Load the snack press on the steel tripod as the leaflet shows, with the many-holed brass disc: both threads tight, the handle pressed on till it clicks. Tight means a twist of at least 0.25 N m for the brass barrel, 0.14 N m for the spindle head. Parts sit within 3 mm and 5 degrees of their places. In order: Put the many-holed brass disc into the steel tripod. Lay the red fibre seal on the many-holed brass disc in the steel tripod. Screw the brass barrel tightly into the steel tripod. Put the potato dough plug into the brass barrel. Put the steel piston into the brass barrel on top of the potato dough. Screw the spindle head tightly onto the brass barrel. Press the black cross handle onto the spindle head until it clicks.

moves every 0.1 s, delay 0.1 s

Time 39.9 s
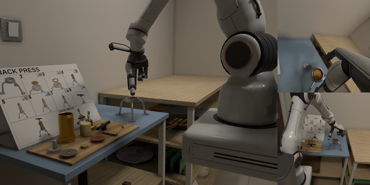C509 R495541543500600500496500600136t522485675i534649677m509649678r486557594l470555584e552419443

R497487493500496500500t500515501i500488501m500488500
R491491483500490500500t499512500i500488500m500488500
R485497474500485500500t499513500i500489500m500488500
R482499469500483500500t500514500i500489500m500488500
R481499468500482500500t500514500i500489500m500488500
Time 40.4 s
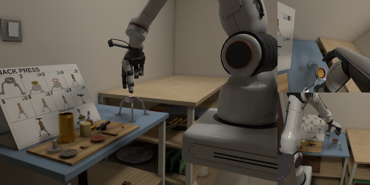C509 R490538535500600500479500598101t521507677i534630678m509630678r486557594l470555584e555416438

R481499468500482500500t500512500i500489500m500488500
R481499468499481501500t500510500i500489500m500488500
R481499468499481501500t500502500i500489500m500489500
R481499468499482501500t500501500i500495500m500495500
R481500468499482500500t500501500i500495500m500496500
